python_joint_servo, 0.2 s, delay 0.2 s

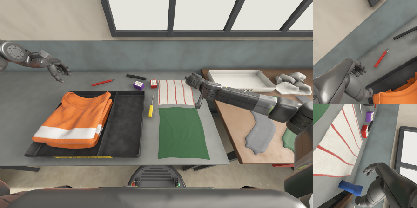R joints 75 52 -92 102 8 -44 14, 618 -252 105, 70 -49 -52, 57 82 0, 71, tips 15 4 124, 24 90 126, 6 90 125, -10 40 66, -22 39 60. L joints 102 71 -98 76 88 -55 9, 559 507 193, 1 -1 -100, -100 -3 -1, 50, tips 15 -14 124, 21 -79 126, 4 -80 125, -12 -80 121, -28 -82 109. Torso joints 281. Base. Head 0 50. Camera 93 2 563, 60 0 -80, 0 -100 0
right.servo_j([1.309, 0.903, -1.602, 1.781, 0.133, -0.775, 0.237])
right.gripper.move(0.071)
right.move_thumb(0.015, 0.004, 0.124)
right.move_index(0.024, 0.090, 0.126)
right.move_middle(0.006, 0.090, 0.125)
right.move_ring(-0.010, 0.040, 0.066)
right.move_little(-0.022, 0.039, 0.060)
left.servo_j([1.781, 1.238, -1.703, 1.333, 1.530, -0.956, 0.151])
left.gripper.move(0.050)
left.move_thumb(0.015, -0.014, 0.124)
left.move_index(0.021, -0.079, 0.126)
left.move_middle(0.004, -0.080, 0.125)
left.move_ring(-0.012, -0.080, 0.121)
left.move_little(-0.028, -0.082, 0.109)
torso.move(0.281)
base.move(0.000, 0.000, 0.000)
head.move(0.002, 0.874)

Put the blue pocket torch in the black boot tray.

right.servo_j([1.261, 0.879, -1.588, 1.745, 0.020, -0.783, 0.275])
right.move_thumb(0.015, 0.003, 0.124)
right.move_little(-0.021, 0.039, 0.060)
left.servo_j([1.767, 1.275, -1.677, 1.287, 1.593, -0.965, 0.011])
left.move_index(0.021, -0.080, 0.126)
left.move_little(-0.027, -0.082, 0.109)
